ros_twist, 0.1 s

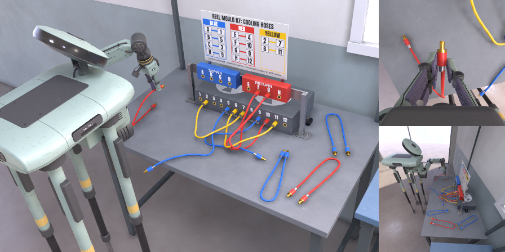R 589 92 210, 19 -5 -98, -28 -96 0, 16. Base. Camera -596 -1094 1210, 61 52 -60, 59 -80 -11

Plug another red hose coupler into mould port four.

twist: {linear: {x: -0.056, y: -0.231, z: 0.052}, angular: {x: 0.01, y: -0.02, z: 0.31}}
gripper: {position: 0.000}
cmd_vel: {linear: {x: 0.000, y: 0.000}, angular: {z: 0.00}}
